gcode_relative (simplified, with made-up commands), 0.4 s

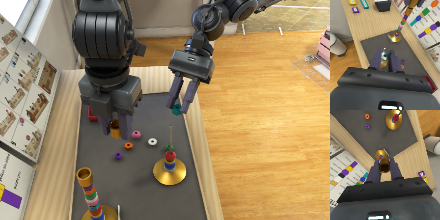R 572 -212 285, 0 0 -100, 67 74 0, 29. L 513 -53 231, 50 -60 -62, -77 -64 0, 24. Base. Camera 973 -292 738, -64 29 -71, 41 91 0

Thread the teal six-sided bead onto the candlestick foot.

T1 G91 G1 X0.0 Y0.0 Z0.0 A0.0 B0.0 C0.0 S0.0
T2 G91 G1 X14.1 Y-15.8 Z-3.7 A0.0 B0.0 C0.0 S12.9
